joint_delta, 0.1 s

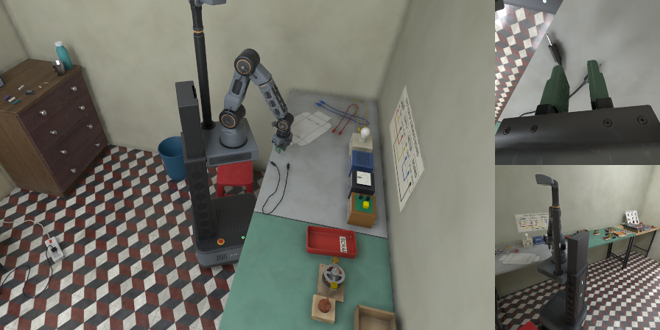R joints 34 8 141 5 35 -148, 290 -143 95, -3 8 -100, 93 36 0, 26. Torso joints 578. Base. Camera -175 -1352 1195, 17 71 -69, 97 -22 1

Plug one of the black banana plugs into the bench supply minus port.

R559530525490444423500
